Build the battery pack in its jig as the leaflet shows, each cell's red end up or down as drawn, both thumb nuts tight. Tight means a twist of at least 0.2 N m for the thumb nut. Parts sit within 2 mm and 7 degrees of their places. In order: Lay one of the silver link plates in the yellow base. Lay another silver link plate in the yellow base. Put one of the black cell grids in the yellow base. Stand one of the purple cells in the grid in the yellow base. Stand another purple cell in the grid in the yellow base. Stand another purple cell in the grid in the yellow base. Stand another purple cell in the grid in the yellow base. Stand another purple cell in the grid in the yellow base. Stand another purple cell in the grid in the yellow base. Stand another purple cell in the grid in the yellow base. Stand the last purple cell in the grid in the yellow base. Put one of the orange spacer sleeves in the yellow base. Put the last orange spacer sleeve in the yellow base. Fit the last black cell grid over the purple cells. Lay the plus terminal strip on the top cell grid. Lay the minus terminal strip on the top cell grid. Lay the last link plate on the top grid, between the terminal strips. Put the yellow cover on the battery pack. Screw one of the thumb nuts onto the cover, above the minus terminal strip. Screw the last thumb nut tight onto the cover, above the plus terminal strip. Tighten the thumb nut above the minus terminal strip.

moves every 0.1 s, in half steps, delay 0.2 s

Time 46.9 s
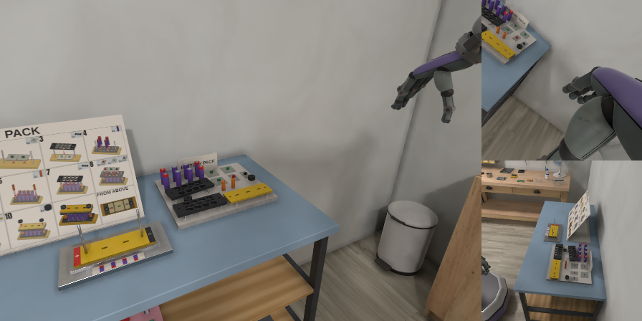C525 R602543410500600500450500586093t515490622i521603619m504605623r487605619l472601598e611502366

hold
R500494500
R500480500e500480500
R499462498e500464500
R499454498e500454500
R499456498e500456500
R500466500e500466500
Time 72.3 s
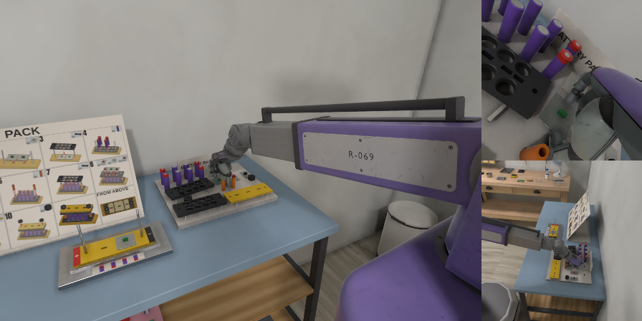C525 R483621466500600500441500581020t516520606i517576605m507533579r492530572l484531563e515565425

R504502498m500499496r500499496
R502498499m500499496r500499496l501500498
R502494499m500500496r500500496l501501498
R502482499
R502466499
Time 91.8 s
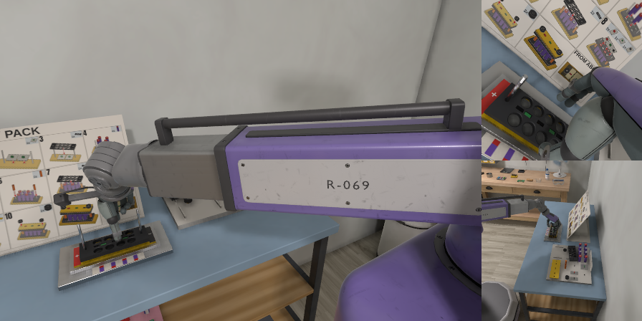C525 R429605385501600501451500587063t515509622i524586623m506586623r491529574l482531565e469551354

R505464509t500510500i500491500m500491500l500501504
R507454535t500510500i500490500m500489500
R512456564t500507500i500489500m500489500
R518468592t500505500i500489500m500489500
R522482607t500504500i500495500m500494500
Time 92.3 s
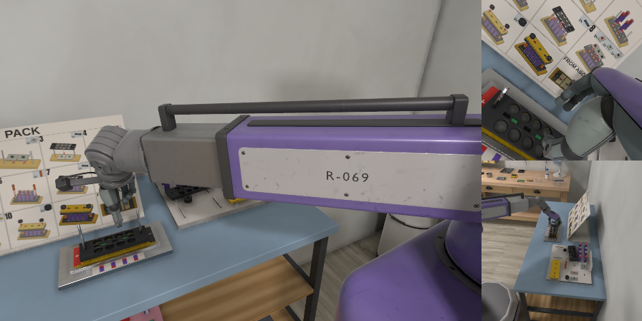C525 R430597392501600500451500587040t515520622i524574623m506574623r491531578l482532570e470544360

R523492613t500505500i500495500m500495500
R523494617501500502500
R522496616501502502500t500505500
R524496615501502502500t500503499i500498500m500498499
R524498615t500508497i500496499m500496498r500499497l501500499
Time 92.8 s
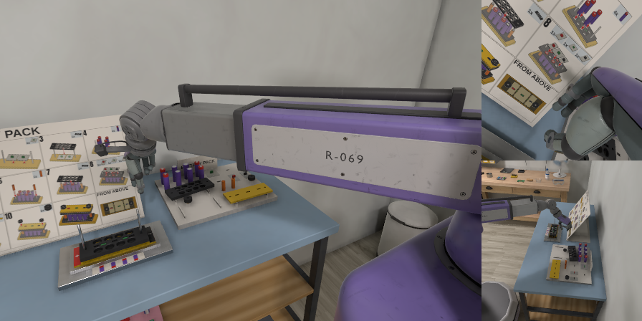C525 R435595421501600500452501587026t515526623i524566623m506566623r491531578l482532570e473542385

R524500615t499502500i500501500m500500499r500500499l500500501
R522510607i500501500m500501500
R519522594m500502501
R514530563i500501500
R508532532501502502500
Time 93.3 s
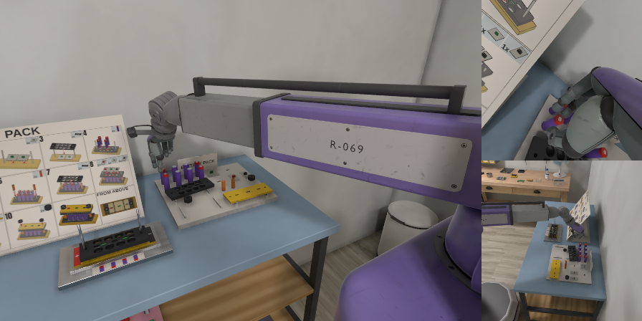C525 R440597449500600500452501588022t515529622i524566623m506566622r491531578l482532570e476544410

R505520509
hold
hold
hold
R504504498
R504510498
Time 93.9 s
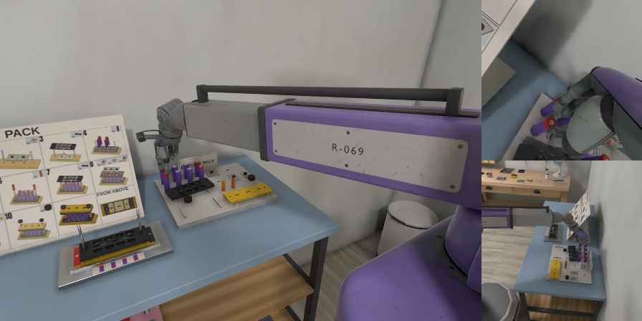C525 R441602453500600500453500588022t515529622i524566623m506566623r491532578l482532570e476549414

R504516498
R504520498
R504518500
R503510501
R503502501
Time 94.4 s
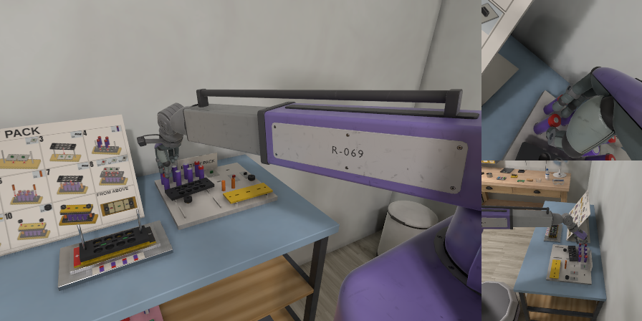C525 R441606453500600500453500588022t515529622i524566623m506566623r491532578l482532570e476553413

hold
R502498499
hold
Rt500503499i500499500m500499500
Rt500507500i500496500m500495500
Rt500506500
Rt500505500i500495499m500495500
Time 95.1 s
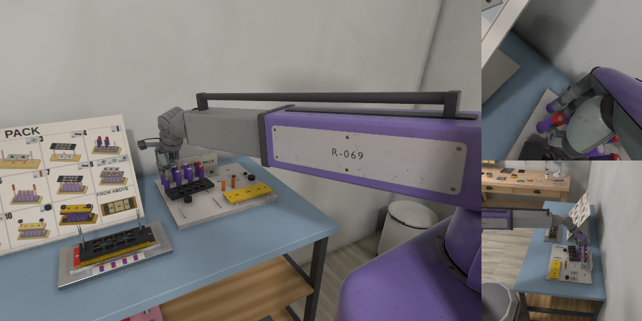C525 R441607453500600500453500588021t515530622i524566623m506565623r491532578l482532570e476553413

Rt500499500i500495499m500499500
hold
Rt501506498i500501500m500498499l501500500
Rt502513496i499499500m500495498r500499496l501500497
R504494500t502511496i499500500l502499496
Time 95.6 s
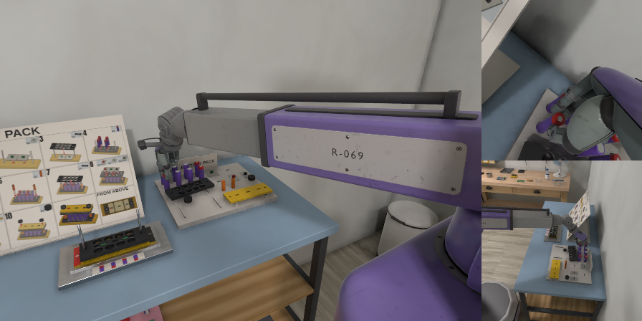C525 R441607453500600500453500588014t514532623i524560622m506562623r491532578l482532570e476553413

R504480500t501510497i499496499r500499496
R502460499i499494499m499494498r500499496l502499496
R502440499r500499496l501499496
R502430495t500509497r500499496
R497434477r500499496l501500496
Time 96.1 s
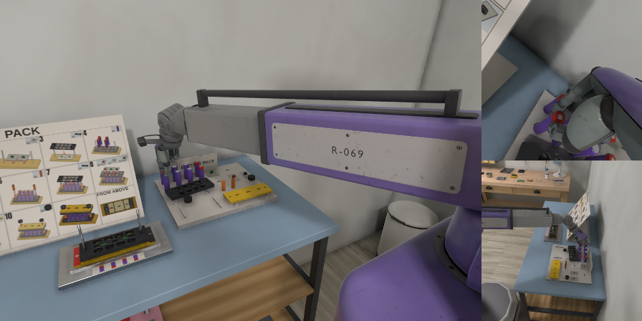C525 R441602453500600500453500588011t516536622i523562623m506561623r492530574l483531565e476547413

R489448454t500510496r500499496
R479466427500498500500
R470480407t500511496r500499496l500500497
R466492396r500499496
R467498393t500512495i499494498m500494497r500500496
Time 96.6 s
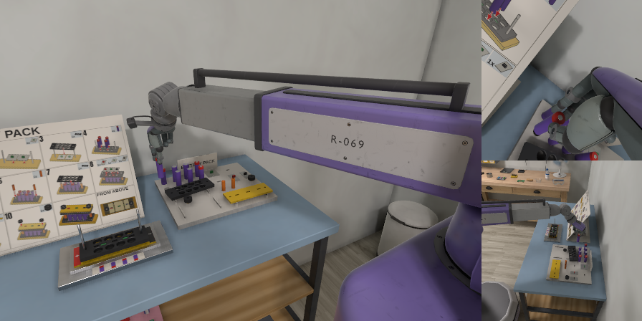C525 R437589439500600500452500588011t515535622i523561623m506561623r492529568l483530560e473538401

R468502395t500514495m500493497r500500497l501501499
R468502395
R468500395r500500497
R465500394t501513495
R465502394
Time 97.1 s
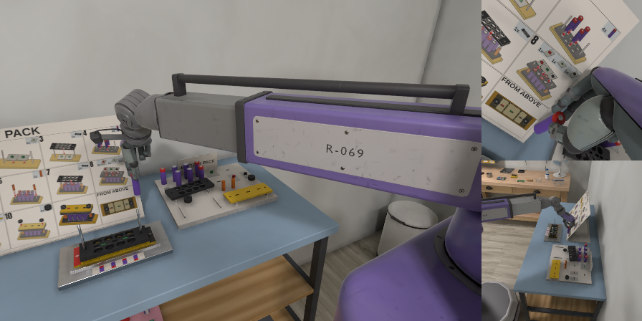C525 R428590415500600500452499588011t515536622i523562622m506561623r492528565l483531557e467538377

R467506397
R472516406
R475528416
R483534443
R494530472
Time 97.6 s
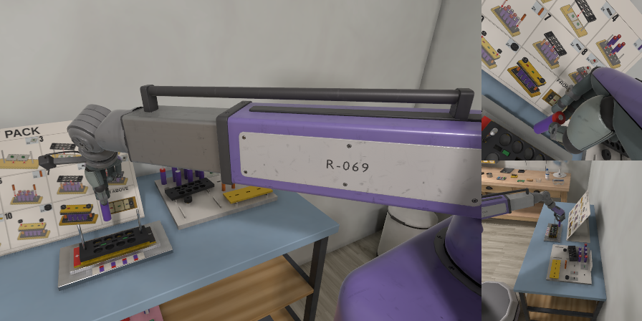C525 R419593388500600501452499588011t515536622i523562622m506561623r492528564l483531557e460542356

R500518491
hold
hold
R503498501
hold
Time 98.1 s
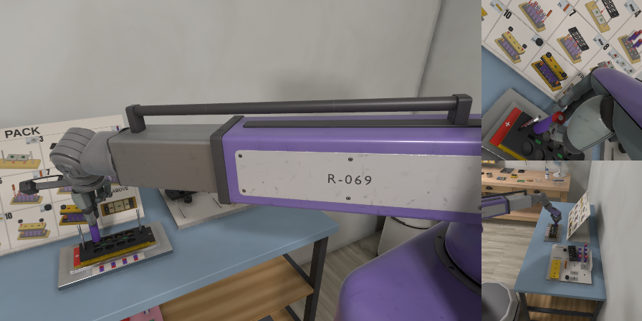C525 R418598383500600500452500588011t515536622i523562622m506561623r492528564l483531557e459545353

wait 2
R502502499502500499500
R502504499504500500500t500512496i499493499m500492497
R502508499
R502508499
R502508499
R502508499t500514495i499495499
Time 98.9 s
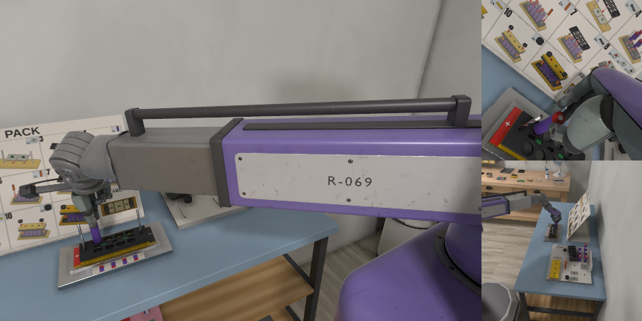C525 R418600383500600502452498588011t514535622i523561623m506560623r492528564l483531557e458547352

R502508499
R503506501
R503502501
hold
hold
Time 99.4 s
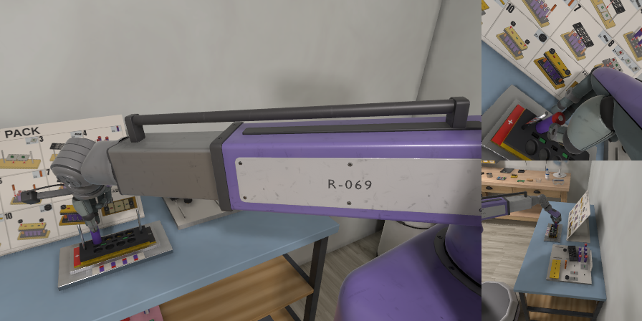C525 R418602383500600502452498588011t514535622i523560622m506560623r492528564l483531557e458549352

Rt500507497i500497499m500496498r500500499
R503502501500498500500t501500500i500501500m500500501r500500499l499500500
Rt500499500m500501500r499500500l499500500
R502498499m500501500r499500500l501500500
R502482499t500499500i500501500m500501499r500500501l501500500
R503464501t500499500i500501500m500501500r501500500
R505450509t500497500i500504500m500504500
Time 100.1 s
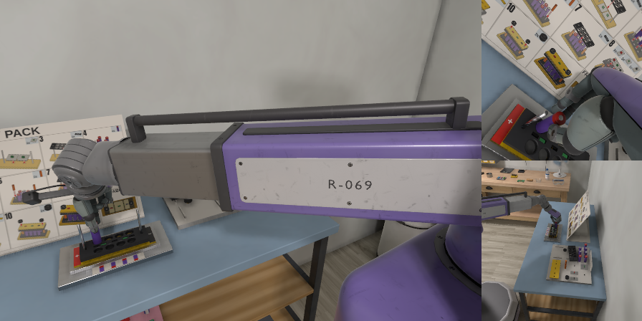C525 R417602382500600502451498587014t514533622i523562623m506562623r492528564l483531556e459548352

R508444523i500503500m500503500
R514448551i500502500r499500503l500500502
R520458578t501499500r499501509l500500508
R525470596497500499500l500499509
R526480602r499501505l499501509
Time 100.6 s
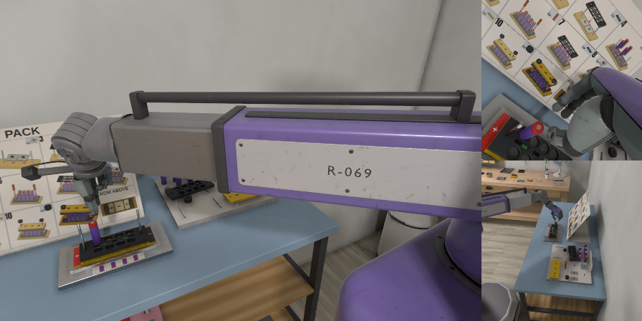C525 R419590390500600502451498587020t514530622i523565623m506565623r492528566l483531557e461538360

R527486604r500501503
R527488604r500501503l500502505
R528488606r500501503l500501504
R528488606501502502500
R527488604r499501502
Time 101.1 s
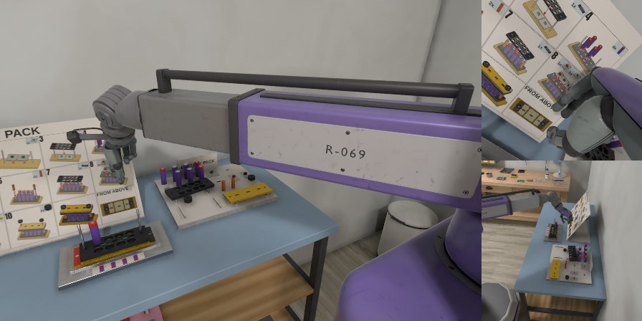C525 R426586416501600500451500587020t515530622i523565623m506565623r492530576l482532568e465534384

R527488604
R528488606
R528490606500502500500
R528498601
R526508593
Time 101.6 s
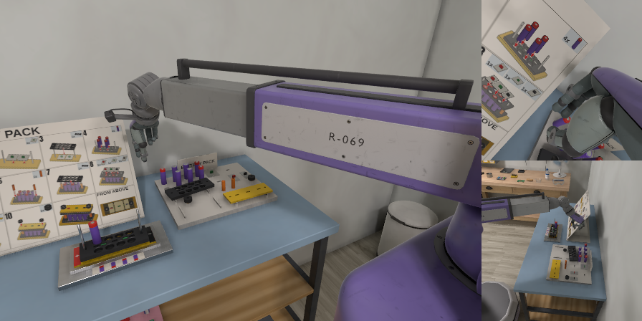C525 R433583446500600500452500588020t515530622i523565623m506565623r491531578l482532570e469533408

R518526567
R513542541
R508558519
R505568504
R502560499
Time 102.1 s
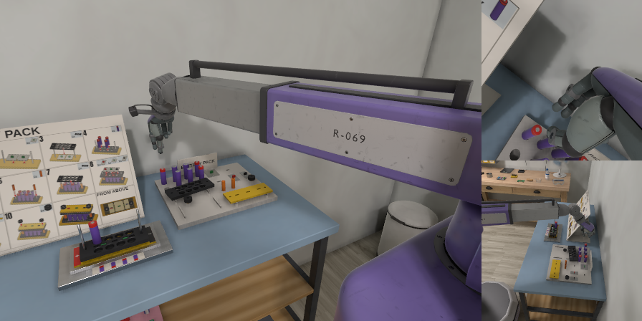C525 R436590462500600500452500588020t515530622i523565623m506565623r491531578l482532570e471540422

R504542498
R504520498
R504506498
hold
hold
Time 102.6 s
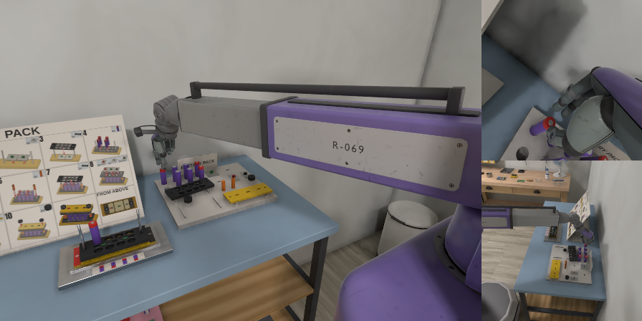C525 R437602462500600500452500588020t515530622i523565623m506565623r491531578l482532570e471549422

hold
R502502499
R502510499
R502516499
R502520499
R504516498
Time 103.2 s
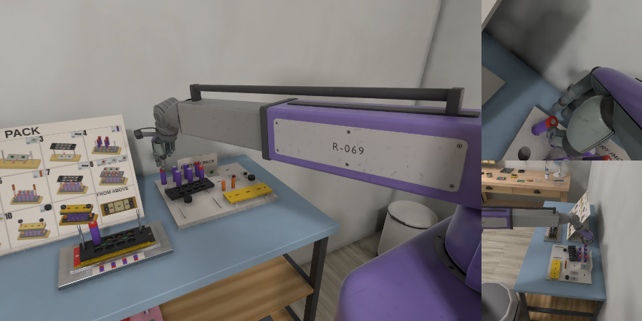C525 R436604462500600500452500588020t515530622i523565623m506565623r491531578l482532570e471551422

R504512498
hold
hold
hold
hold
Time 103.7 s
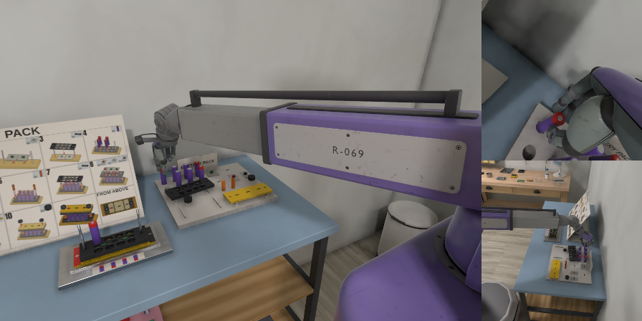C525 R436607462500600500452500588020t515530622i523565623m506565623r491531578l482532570e471553422

Rt500502500i500499500m500498500
Rt500506500i500496500m500495500
hold
Rt500505500i500496500m500495500
Rt500500499i500496499m501500500
Rt501504498i500499500m500498499r500500499
Rt501510496i500497499m500496498r500499497l501500499
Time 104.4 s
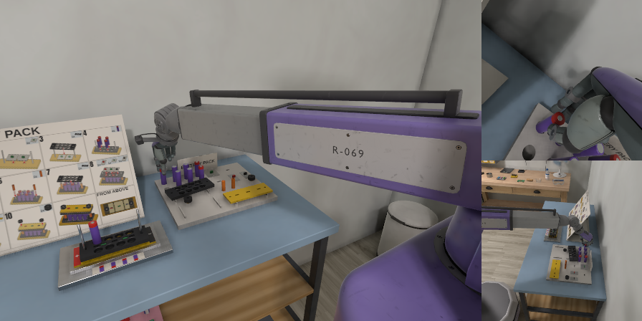C525 R436607462500600500452500588013t515533623i523561623m506561623r491531578l482532570e471553422

Rt502516495i499495499m499493497r501499496l502499496
R502494499t501512496i499495499m499494498r501499496
R502478499t501510497r500499496l502499496
R503458501i499493499r500499496l501499496
R504436500t501510496m500494497r500499496l501499496
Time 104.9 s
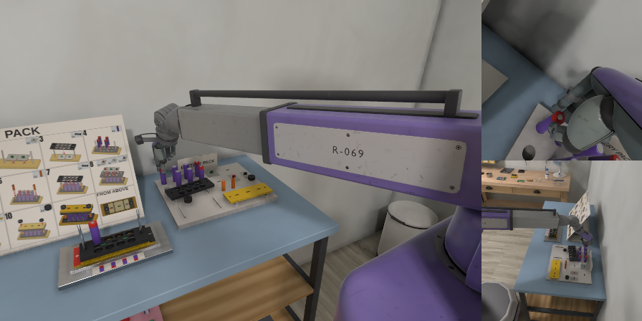C525 R436606462500600500452500588011t515536622i524562623m506561623r492530575l483531566e471552422

R503420496t501511496r500499496l501499496
R502422483i499495499r500499496l501500497
R499438464m500495498r500499496
R496462434t501513496r500499496l500501498
R492478406
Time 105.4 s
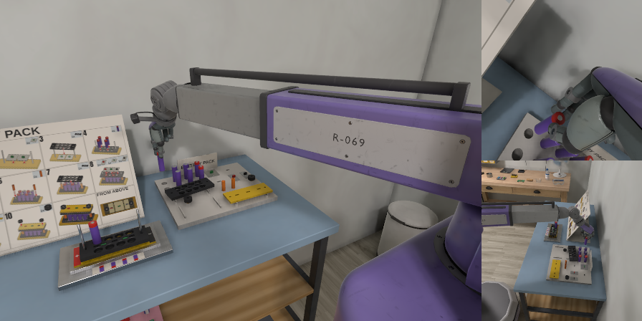C525 R436589459500600500452500588011t515535622i523561623m506560622r492529569l484530560e471538419

R491494391m500494498r500500496l500501498
R491500387t501514495i499494499
R491504387t501515494i499493498m500493497r500500497
R491506387r500500497
R489506388
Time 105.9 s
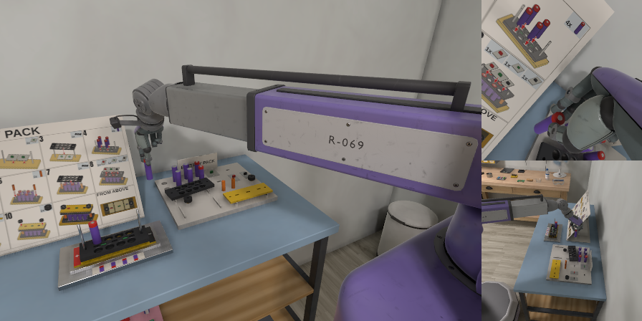C525 R433587432500600501452499588011t515535622i523561623m506561623r492528566l483531557e470536394

R488506386
R490506385
R492510388
R492520397498498501500
R491530412
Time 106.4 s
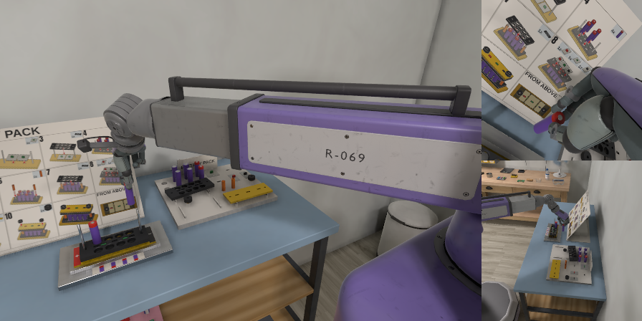C525 R430590402500600501452499588010t515536622i524561622m506561623r492528565l483531557e469538368

R494536439
R497532470
R501520490
hold
hold
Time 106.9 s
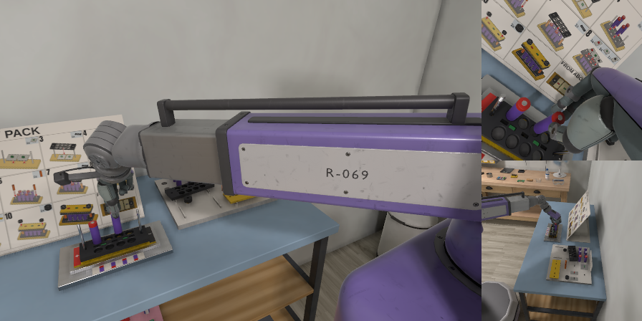C525 R428598389500600500452500588010t515536622i524561622m506561623r492528565l483531557e469545357

hold
R502498499
R503502496502500499500
R503504496504500500500
R502506499
R503508501
R503510501
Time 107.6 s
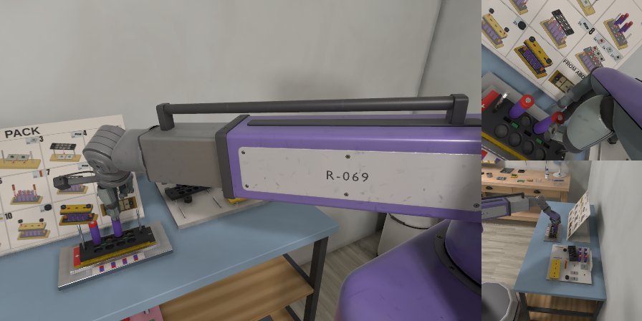C525 R428599388500600502452498588010t515536622i524561622m506561623r492528565l483531557e469546356

R503510501
R502508499
R502506499
hold
hold
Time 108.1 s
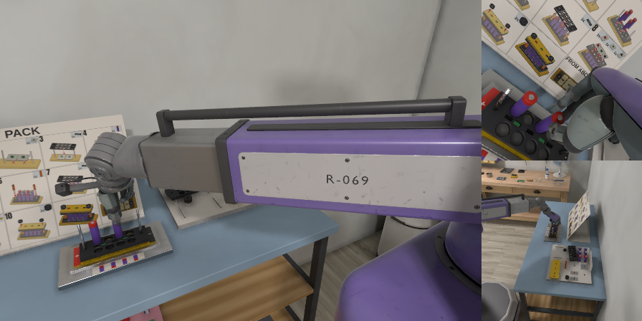C525 R428602388500600502452498588010t515536622i524561622m506561623r492528565l483531557e469549356

R503498501t501513495m500492497
hold
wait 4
Rt501508497i499496499m499496498r500500499
Rt500501500i500499500m500499500r500500499
R502498499500498500500t500499500i500501500m500501500r499500500
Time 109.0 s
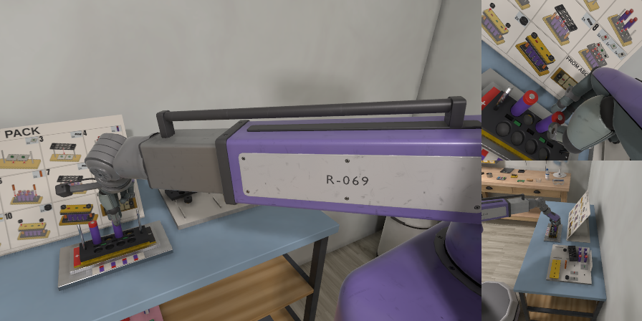C525 R428602388500600502452498588011t515536622i524561622m507561623r492528565l483531557e469549356

R503496501r499500500
R503482501t500499500i500501500m500501500r500500499
R504464503i500501500m500501500r500500499
R510452519t500498500i500503500m500503500
R522452540i500502500
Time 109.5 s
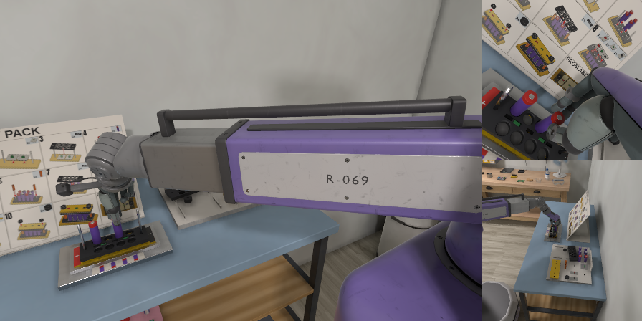C525 R428600388500600502451498587015t515533622i524563623m507563623r492528565l483531557e469546356

R535466568t500497500i500502500r500500503l500500506
R546480589r499502507l499500505
R553494601i499500500r499502508l499501510
R554500603500502500500i500499500r500501505l500500505
R554504603r500500505l500501503
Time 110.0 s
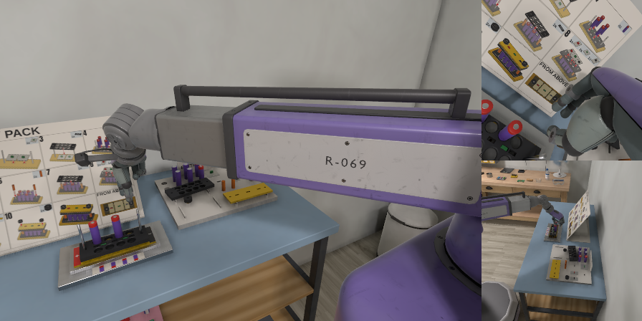C525 R436591404500600502451499587020t515531622i524566623m507565623r492529570l482531561e477540371

R554504603500500500500r500501503l500501502
R554504603500500500500r500501503l500501505
R555502605
R554502603500502500500
R554504603
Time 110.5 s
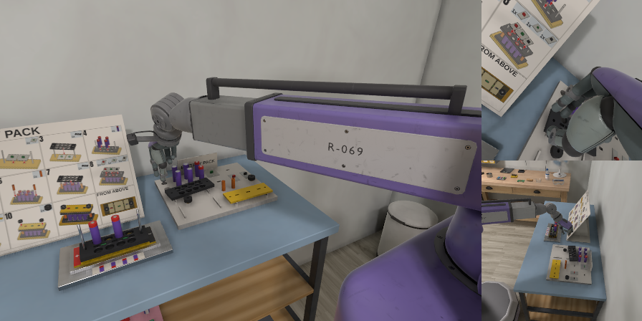C525 R449593430500600500451500587020t515530622i524565623m507565623r492531577l482532568e487541394

R555504605
R554506603
R549516594500500500500
R543528584
R531534556
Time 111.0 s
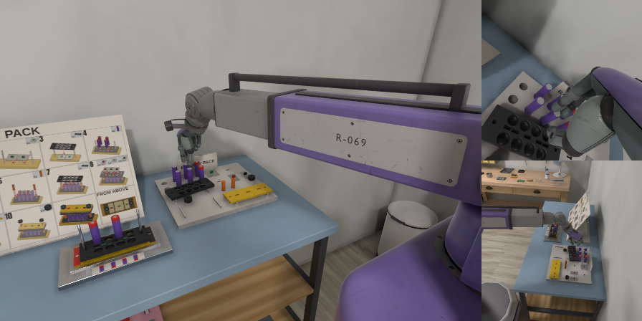C525 R462594457500600500452500588020t515530622i524565623m507565623r492531578l482532570e497543418

R518534529
R508520507
R503504501
hold
hold
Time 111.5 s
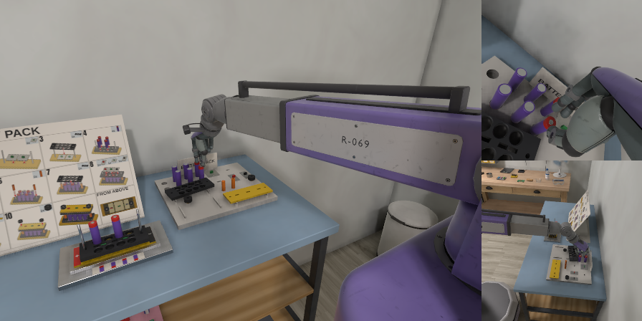C525 R468602468500600500452500588020t515530622i524565623m507565623r492531578l482532570e500549425

R501504497500502500500
R501512497
R502518499
R504518498
R504516498
R502510499
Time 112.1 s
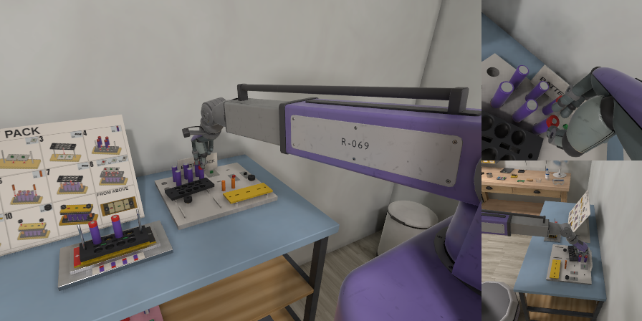C525 R468605467500600500453500588020t515530622i524565623m507565623r492531578l482532570e499552425

R502504499
R502500499
hold
hold
Rt500504500i500496500m500496500
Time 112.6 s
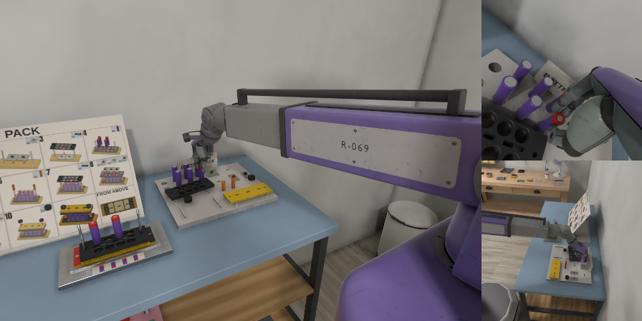C525 R468607467500600500453500588020t515530622i524565623m507565623r492531578l482532570e499553425

Rt500506500i500495499m500494500
Ri500495499
Rt500500499m500494500
Rt501505498i499500500m499497499
Rt502512495i499497499m499495497r500499497l501500498
Rt502515495r500499496l501499496
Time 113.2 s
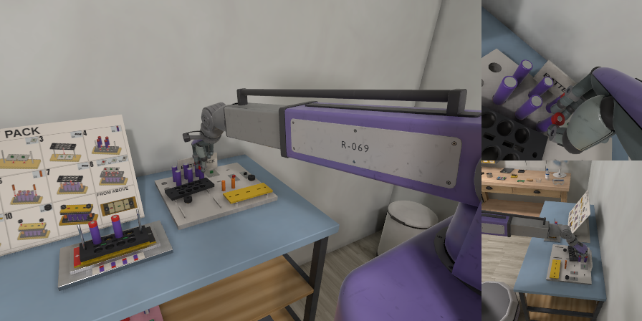C525 R468607467500600500453500588013t515533622i524561622m506560624r492531578l482532570e499553425

Rt501511496r500499496l502499496
R502488499t500509497i499495499m500495498r500499496l501499496
R502470499m500494498r500499496l501500496
R502448499i499494499r500499496l501499496
R504426498t500509497r500499496l501500496
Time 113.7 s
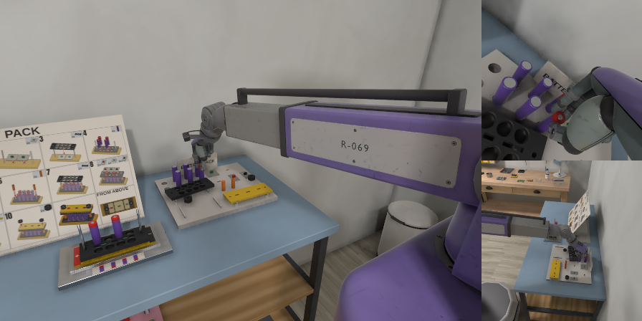C525 R468605467500600500453500588011t515535621i524562623m506561623r492529573l483531564e499551425

R499422489t500510497r500499496l501500496
R491430475m500494497r500499496
R476446452t501512496m500493497r500499496l500500498
R464460426r500500496l500500498
R457472408t501513495
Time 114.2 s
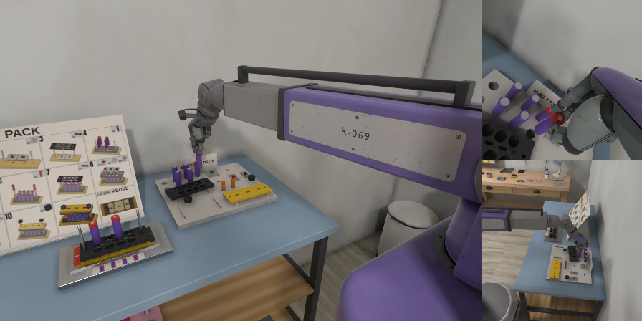C525 R465588462500600500453500588011t515535622i524560622m506560623r492528568l484531558e497537420

R453484400t501514495i499494499
R452488399r500501498
R452488399r500501498
R452488399
R453490400
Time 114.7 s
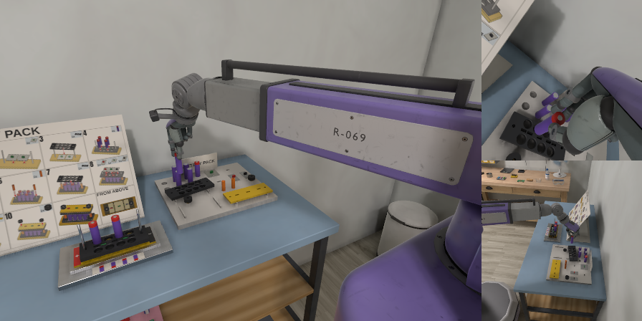C525 R452584437500600500453500588011t515535622i524560622m507560623r492528565l484531556e488533398

R452490399
R452490399
R453490400
R453490400
R452490399
